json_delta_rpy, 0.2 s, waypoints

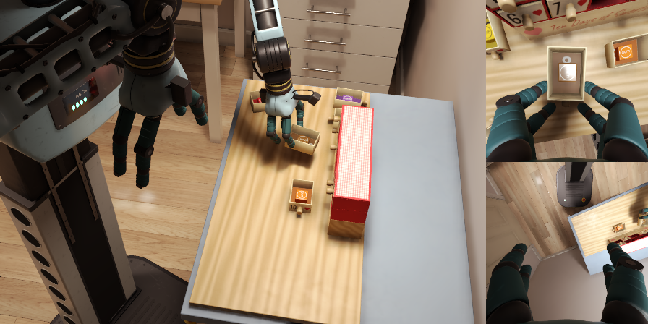R 336 -92 1312, 0 0 -100, 0 100 0, 112, tips 19 -66 131, 19 66 131, -19 66 131, -19 -66 131. L 286 384 893, 20 4 -98, 18 -98 0, 46, tips 18 29 131, 19 -32 131, -19 -25 130, -19 25 130. Base. Camera 718 -492 1873, -36 56 -74, 85 53 -1

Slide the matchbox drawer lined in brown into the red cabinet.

{"right": {"position": {"x": 0.0, "y": 0.1, "z": 0.0}, "rotation": {"roll": 0.1, "pitch": 0.0, "yaw": 0.0}}, "left": {"position": {"x": 14.7, "y": -18.8, "z": 1.3}, "rotation": {"roll": 0.2, "pitch": -0.4, "yaw": 3.0}, "grip": 0.27, "thumb": {"thumb_x": 0.0, "thumb_y": -6.0, "thumb_z": -1.0}, "index": {"index_x": 0.0, "index_y": 11.0, "index_z": -2.0}, "middle": {"middle_x": 0.0, "middle_y": 3.0, "middle_z": -1.0}, "ring": {"ring_x": 0.0, "ring_y": -3.0, "ring_z": -1.0}}, "base": {"forward": 0.1, "left": -0.1, "turn_left": 0.0}}
